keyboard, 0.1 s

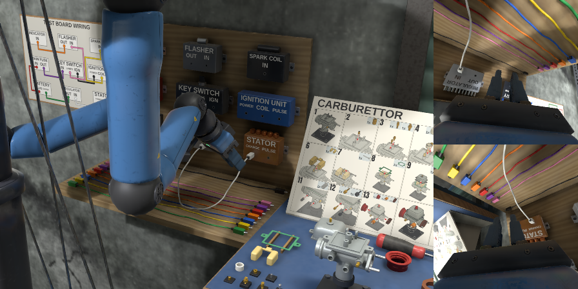R 61 542 1292, 53 77 37, -57 0 82, 21. L -182 548 1409, 12 73 67, -99 6 10, 21. Base. Camera 677, 1 36 93, 100 -2 0

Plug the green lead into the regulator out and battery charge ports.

R> f2 s8 e4 L> a13 f2 q4
